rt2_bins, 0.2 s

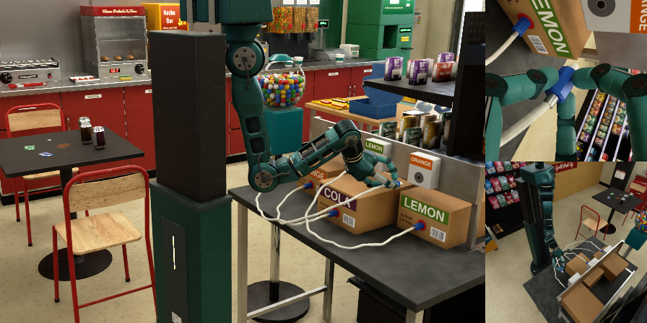R 452 -258 209, 71 -48 -51, 2 -72 70, 16, tips 0 -17 151, 13 8 149, -15 9 150. Base. Camera -854 -1047 739, 63 71 -31, 75 -66 0

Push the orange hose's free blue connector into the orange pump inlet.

0 159 125 127 129 125 159 216 128 128 128 128 128 128 128 128 128 128 128 128
